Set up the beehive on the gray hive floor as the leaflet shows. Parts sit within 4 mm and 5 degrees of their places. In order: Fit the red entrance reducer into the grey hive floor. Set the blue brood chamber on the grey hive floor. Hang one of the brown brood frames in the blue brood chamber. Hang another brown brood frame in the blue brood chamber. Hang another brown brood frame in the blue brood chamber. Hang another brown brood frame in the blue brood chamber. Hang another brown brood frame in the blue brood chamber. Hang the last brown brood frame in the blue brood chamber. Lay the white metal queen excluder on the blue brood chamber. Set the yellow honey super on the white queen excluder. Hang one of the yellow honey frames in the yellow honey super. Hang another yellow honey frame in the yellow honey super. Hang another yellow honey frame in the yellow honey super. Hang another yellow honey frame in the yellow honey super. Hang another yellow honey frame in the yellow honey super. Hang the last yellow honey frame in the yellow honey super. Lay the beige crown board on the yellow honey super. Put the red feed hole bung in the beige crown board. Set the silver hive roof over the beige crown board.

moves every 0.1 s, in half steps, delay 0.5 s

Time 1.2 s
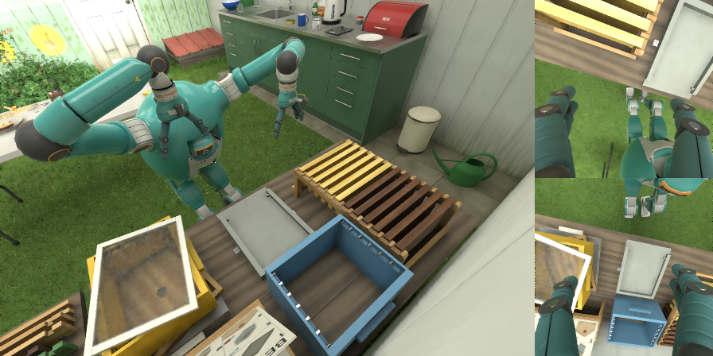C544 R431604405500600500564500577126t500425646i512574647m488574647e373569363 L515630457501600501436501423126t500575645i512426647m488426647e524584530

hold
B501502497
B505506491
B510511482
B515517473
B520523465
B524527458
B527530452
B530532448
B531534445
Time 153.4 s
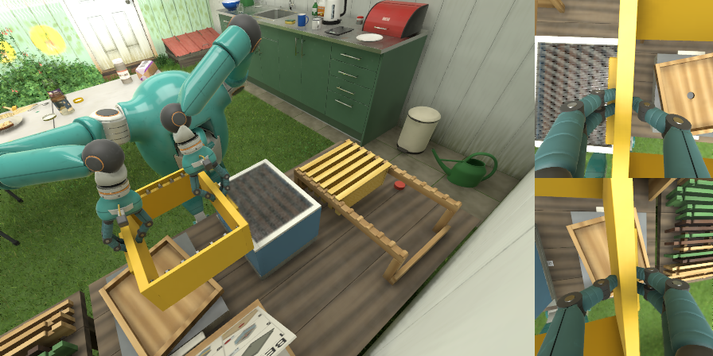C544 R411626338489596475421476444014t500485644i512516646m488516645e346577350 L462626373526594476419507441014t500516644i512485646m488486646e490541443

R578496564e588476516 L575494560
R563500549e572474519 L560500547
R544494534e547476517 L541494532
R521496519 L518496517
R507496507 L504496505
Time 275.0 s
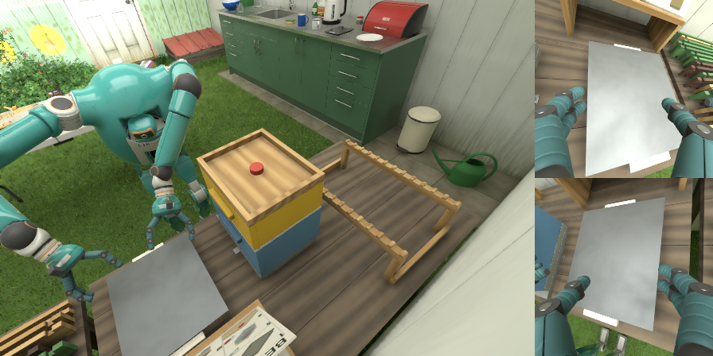C544 R368670326560578482436532430095t500443646i512555647m488555646e280604382 L413672357514565425413471459107t500563645i512438646m488438647e428587452

R505550489 L509546489e492562504
R501544496 L507542497e489548505
R503536499 L499534497497500501500e483538503
R508526506 L492524494e480530501
R515508510 L483508489e479520498
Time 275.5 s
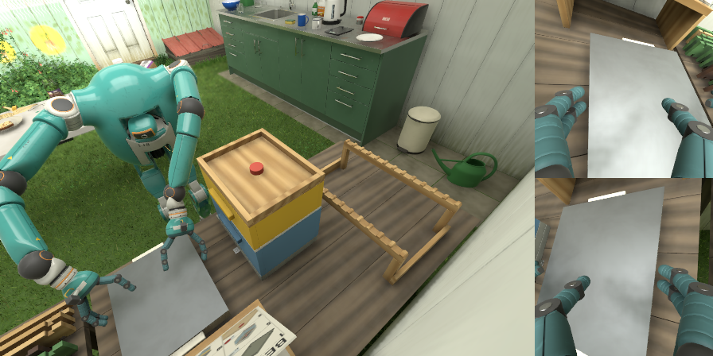C544 R375688315559579483437532430095t500443646i512555647m488555646e297620381 L421690347514565425413472459107t500563645i512438646m488438647e424609450

R523498516 L480500487e475518498
R525500519 L477500484e472520498
R535500523 L472498481m500504501
R538500526i500493501m500493502 L467500481m500508502
R533500522i500488502m500489503 L471500486i500510503m500514503
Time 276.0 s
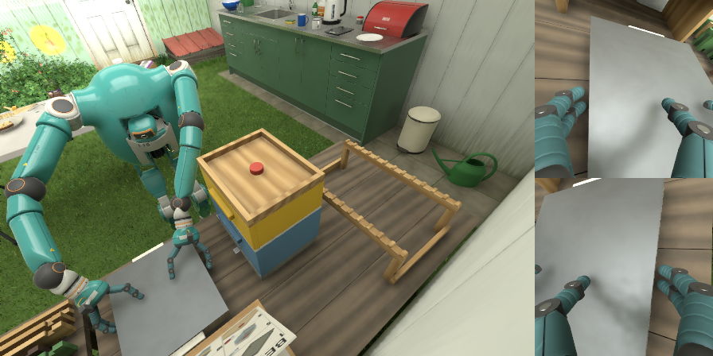C544 R377697314559579482436532430095t500443646i512555647m488555646e301625382 L421699346514564425413471459107t500563645i512438646m488438647e420619451

Ri500482503m500483504 Li500516504m500519505
Ri500478504m500479504 Li500520505m500524506
R522498517i500475504m500476504 L477496494i500522506m500527506
R522488517i500473504m500473504 L477486494i500525506m500530506
R524474518i500470503m500471504 L476472493i500526506m500532506
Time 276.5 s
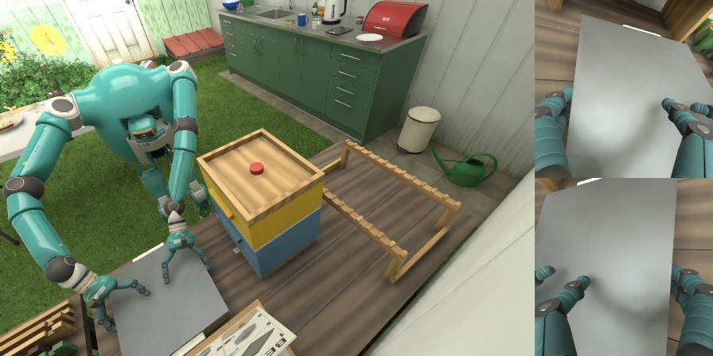C544 R381697317557579480434530430109t500444646i512569644m488569644e301623381 L418699343517565426414473457122t500563645i512425642m488423642e413623450

R527460518i500469503m500469503 L474458495i500528506m500534506
R528454519i500467502m500468503 L472456496i500529505m500535506
R530468520i500466502m500466502 L469470496i500530505m500537506
Ri500465501m500466501 Li500531504m500538505
Ri500464501m500465501 Li500532504m500540504
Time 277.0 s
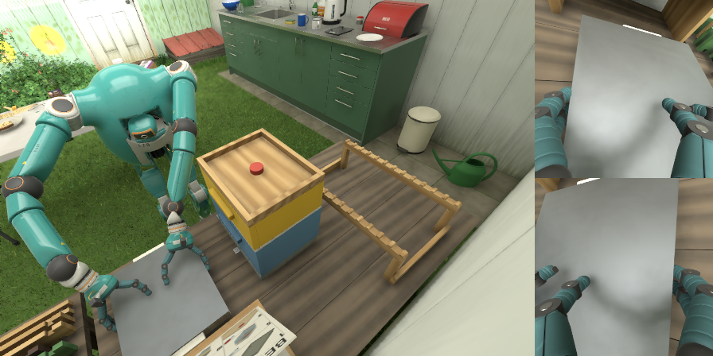C544 R380697317557580480434529431108t500443646i512568644m488568644e300622381 L419698342517565426414474456120t500563645i512428643m488425642e415621450

Ri500463501m500464501 Li500532504m500541504
Ri500462501m500463501 Li500533503m500542503
Ri500462500m500463500 Li500533503m500543503
Ri500462499m500463499 Li500534503m500544502
Ri500462499m500463499 Lm500544502
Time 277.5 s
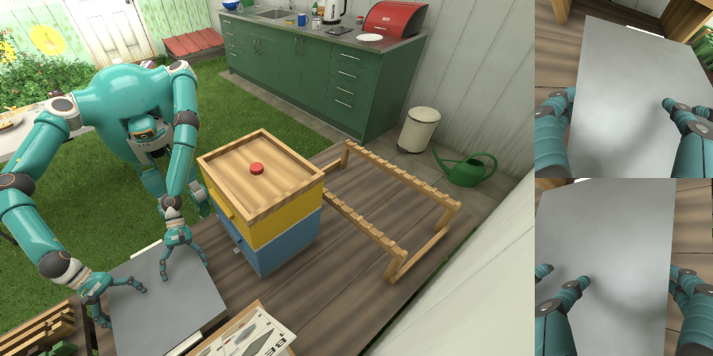C544 R379691317556580480433529431103t500443646i512563645m488563645e298619380 L420692343518565426414474456115t500563645i512432645m488429644e419615449

Ri500461499m500463499 Li500534502m500545501
R541488525m500462499 L459492489i500534502m500546501
R539470524i500461498m500462498 L465474496i500534502m500546501
R538446523i500461498 L471450500i500534501m500547500
R541416525i500461498 L476418503i500534501
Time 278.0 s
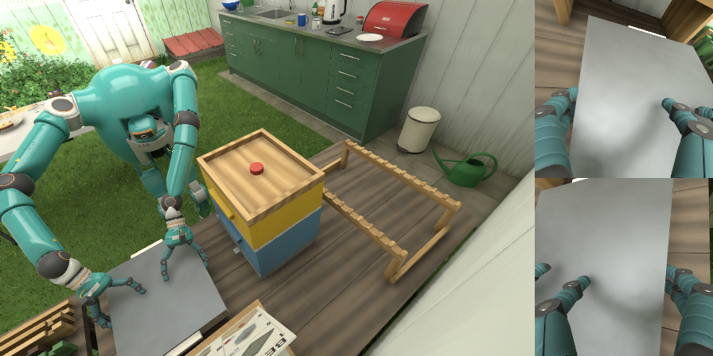C544 R379691316556580479433529432099t500443646i512560646m488559646e298618380 L420692343519565427414474455112t500563645i512435646m488432645e419615449

R547396531i500463497 L476400503m500544499
R550384533e496436495 L477384502i500529501e522402507
R552382534i500466497e501436496 L474382502i500528501
R553378533m500469498 L476380501i500527501
R552380534i500467497 L474384502i500526501
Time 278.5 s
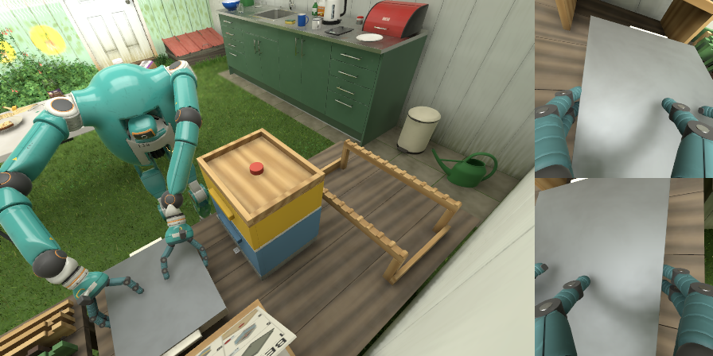C544 R378685316556580479433529432094t500443646i512555647m488554647e296613379 L422686344519565426414474455107t500563645i512440647m488438647e425606450

R553374533i500468498m500470498 L477374499i500525501m500540499
R552378534 L477376502497508505500
R549378535503494492500i500469498m500471499 L477378502i500524501e501428527
R549376535 L477378499i500523501m500539499e501434527
R549376535i500470498m500472499e519474503 L478376500e504444529
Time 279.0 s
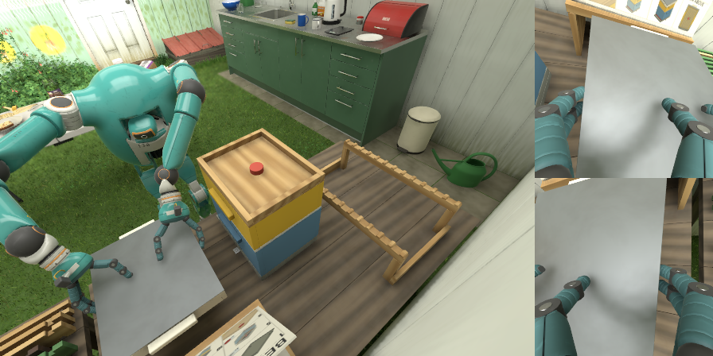C544 R382657318556580479433529432092t500443646i512553647m488553647e293597379 L426659347519565427415474455105t500563645i512442647m488440647e432582454

R552382537i500471498e533456505 L482382505i500522501e512454529
R564384545m500472499e541444511 L492384512i500521501e516454537
R576382556i500472499m500473499e546442514 L508384520m500538499
R589418572e557462509 L523414534i500520501
R604432579i500473499m500473499e561470510 L537430542i500520502
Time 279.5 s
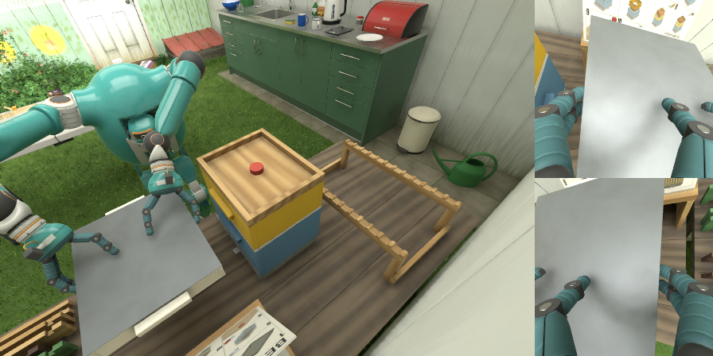C544 R386627321556580479433529432093t500443646i512553647m488553647e295586380 L430629350519566427415474455105t500563645i512441647m488439647e435564462

R614454586m500473499 L547452548i500519502m500538500
R616472592i500473499m500474499 L553470554m500537500
R615482594 L554478556i500519502
R615486594i500474499 L555484554i500519502
R615488594 L555486554493508503500i500518502e544506568
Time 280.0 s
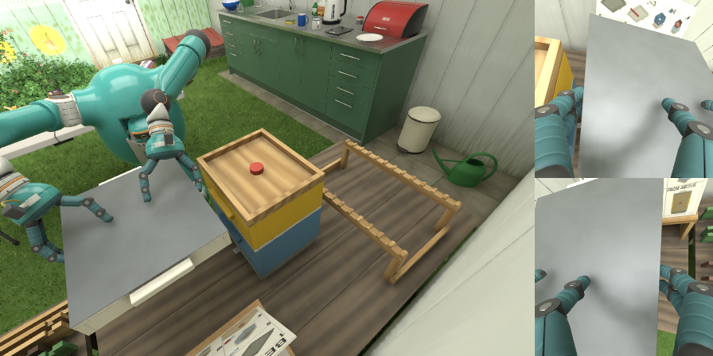C544 R397604329556580479433529432093t500443646i512553647m488554647e306574382 L440605359519566427415474455106t500563645i512441647m488439647e445554476

R615486594m500474499 L558484553e541510568
R614488596i500475499m500474500 L558484553i500518502e538514566
R613488597 L560484554i500517502m500537500e534518564
R611490596m500475500 L560488554e531522562
R610492595 L559488552e527526557
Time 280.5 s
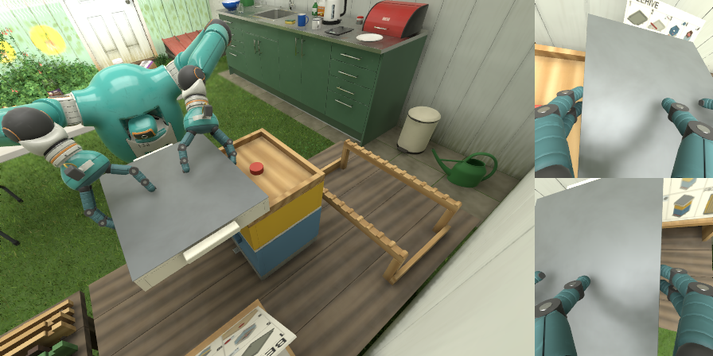C544 R421600346556580480433529432094t500444646i512554647m488554647e322571386 L463602377518566427415474455106t500563645i512440647m488439647e460555495

R608492594i500475500 L558490551e522524553
R605502592 L554498548i500516501
R588504581i500476500 L540500534
R566510566 L520504521
R544506549 L498500503i500515502
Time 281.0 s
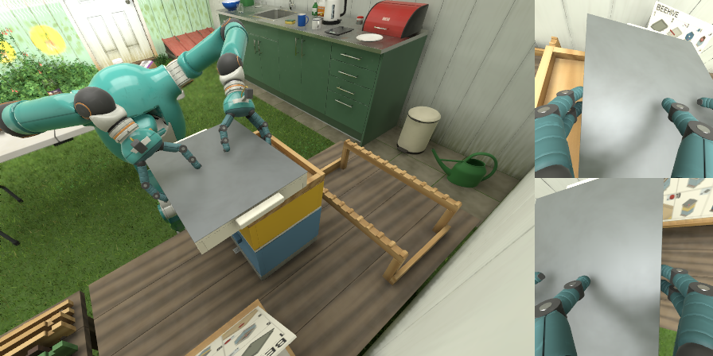C544 R445600364556580480433529432094t500444646i512554647m488555647e343569396 L487602395518566427414474455107t500563645i512440647m488438647e469560513

R529498536 Lm500537499
L472486484
L471488483i500515502
R517492528502494494500 Li500515502
Ri500476500 Lm500537500
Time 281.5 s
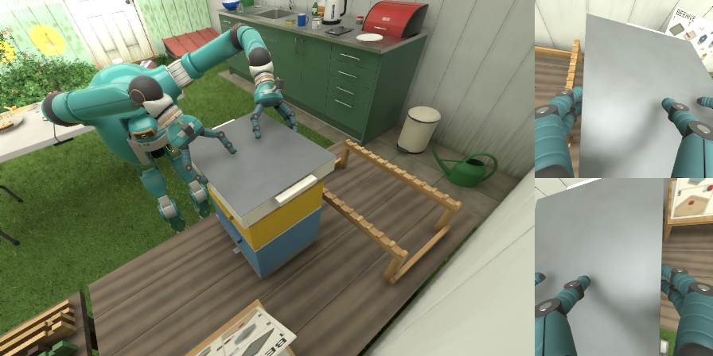C544 R463603378556580480433529431095t500443646i512555647m488556647e359572407 L505605409517566427414473456107t500563645i512439647m488438647e473566523

Rm500474499
hold
R513502531503496495500i500477499 L470500484495508504500i500514502
R509516537503500495500 L468514486495512504500
R509524537 L468522486495512504500m500538500
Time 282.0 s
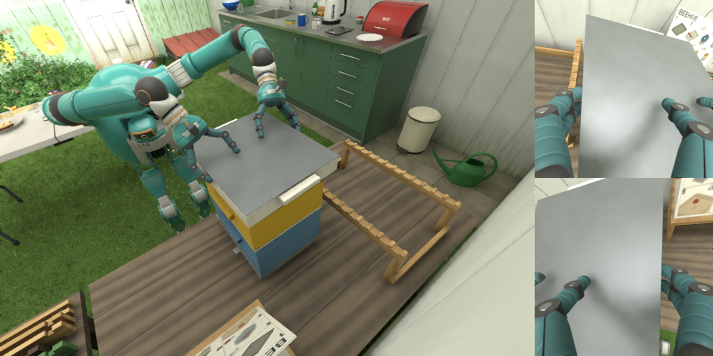C544 R463604378556580480433529431095t500444646i512555647m488556647e359572407 L505605409517566427414474456108t500563645i512439647m488438646e473566523

R512524532 L470520484
R515522527i500476500 L470520484
R517524526 L471520483
R517524526 L471522483
R517522526t500497500i500478501m500475501 L471520483t500503500i500511502m500536501
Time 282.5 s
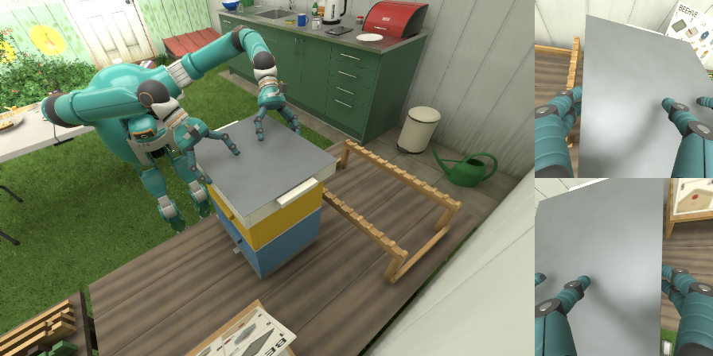C544 R462608380556580478432530433095t500443646i512556646m488556646e357573404 L505610409515566426413473458108t500563645i512439647m488438646e474568524

R513510523t500489500i500488504m500484504 L474510485t500511500i500501504m500528506
R510498521t500488500i500491505m500487505 L477496487t500508502i500502505m500529507
R506498516i500492504m500488504 L484496492t500507501i500499504m500526508
R503500507i500491503m500488504 L492498494t500504500i500498502m500525507
R501502503i500492502m500489503 L495500497i500496500m500522506
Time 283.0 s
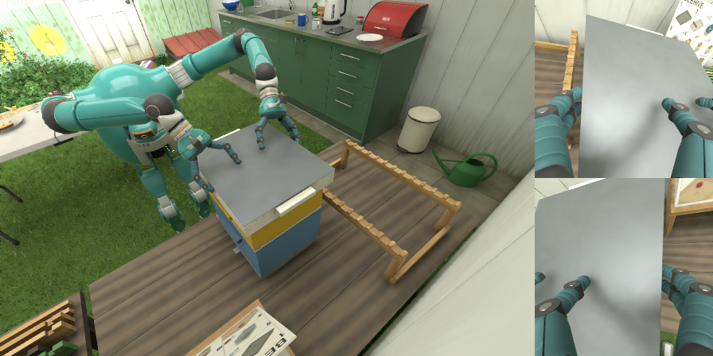C544 R462616380556580478432530433096t500443646i512556646m488556646e355576402 L505618410515566426413473458108t500563645i512439647m488437646e475571524

R497502501i500495501m500491502 L496500499i500494497m500520504
R496502499i500497501m500494501 L497500501i500494497m500517504
R496502499i500499500m500497500 L499502502i500495497m500513503e500498500
Ri500502500m500499500 Lm500509502
R498498499i500504499m500502499 Lm500505500
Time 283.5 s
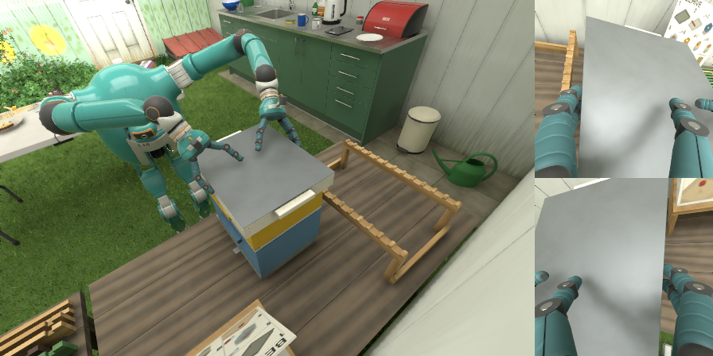C544 R461616381557579479433530432111t500431646i512559649m488559650e354576401 L504617410514565425412473460124t500575646i512432650m488436651e475572524

Ri500508498m500504499 Lm500502499
Ri500508497m500505498 Lm500499499
Rm500508498 Lm500497499
Rm500507498 Lm500496498
R500492500i500502499 L500490500m500495498
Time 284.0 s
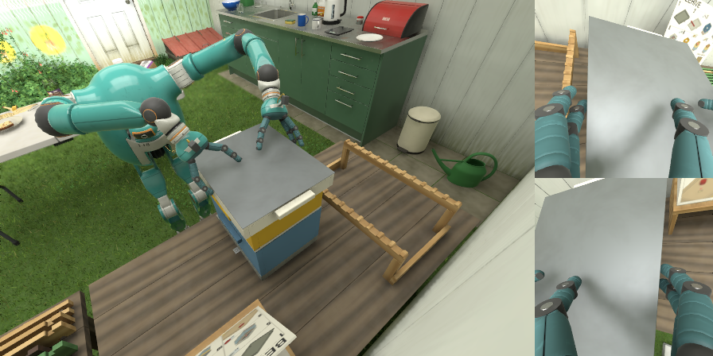C544 R460616380558579480434532432111t500431646i512559650m488558650e352576399 L505618410513565425412472461125t500576646i512426647m488440652e475571525

R500472500 L500470500m500494498
R497450501t500495500i500506500m500507500 L501450506m500493498
R487434501t500494500i500507500m500507500 L502434516m500494498
R471432504i500505500 L504432529
R450442507 L508440549m500497499
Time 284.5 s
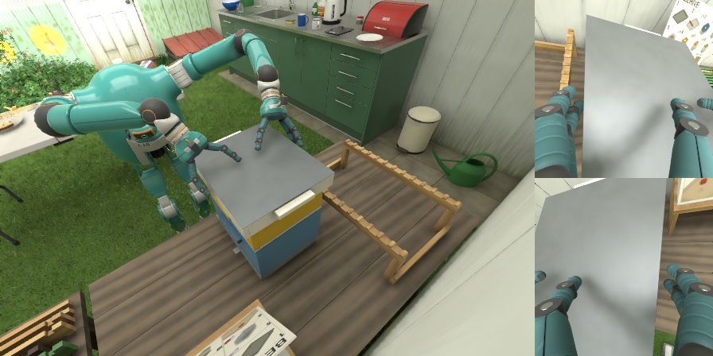C544 R460616380558579481434532432119t500431646i512567647m488566647e352576399 L504617410512565425412471461126t500576646i512426647m488435649e475571525

R431454509e430454472 L510456567
R422464513 L510466579
R425470512 L511472577
R437486508 L510484564
R458486505 L508488542
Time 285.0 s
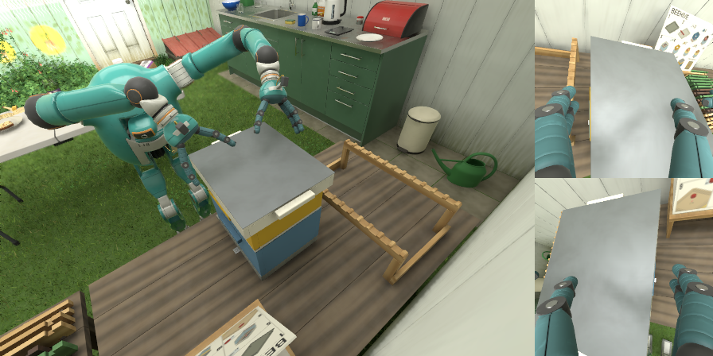C544 R454601381558579481434532432126t500425645i512574646m488574647e347568399 L506602416512565425413471461126t500576646i512426647m488427647e474568530

R482494502 L504494519
hold
hold
R500500500
hold
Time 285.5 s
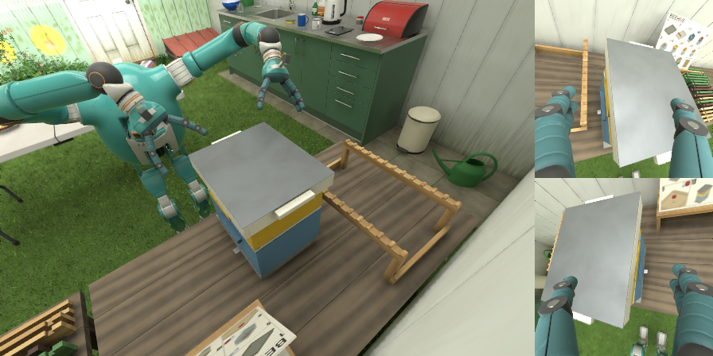C544 R436594384558579480434532432126t500425646i512574646m488574647e329560393 L508595434512565425413471461126t500576646i512426647m488426647e472569546

hold
hold
hold
hold
hold
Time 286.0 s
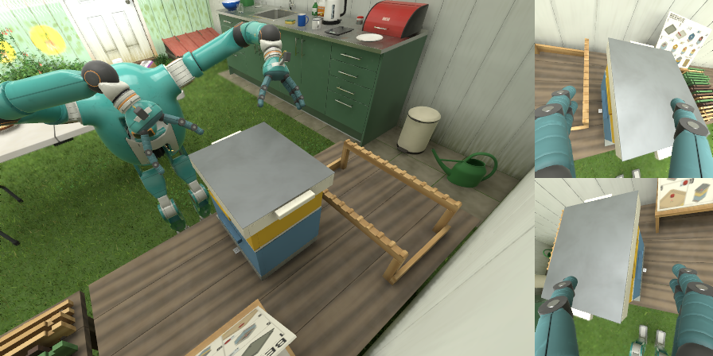C544 R436594384558579481434532432126t500425646i512574646m488574647e328560392 L508595435512565425413471461126t500576646i512426647m488426647e472569546

hold
hold
hold
hold
hold
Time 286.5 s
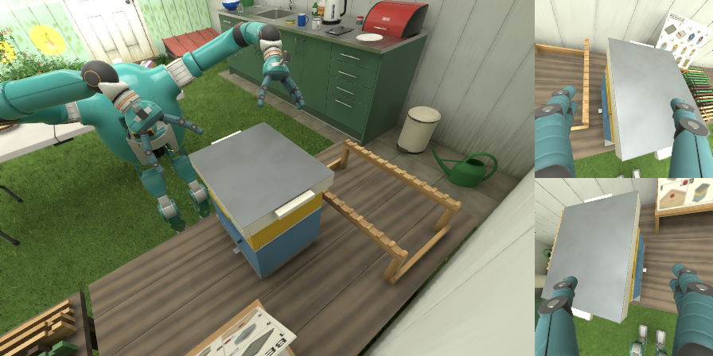C544 R436594384558579481434532432126t500425646i512574646m488574647e328560392 L508595435512565425413471461126t500576646i512426647m488426647e472569546

done
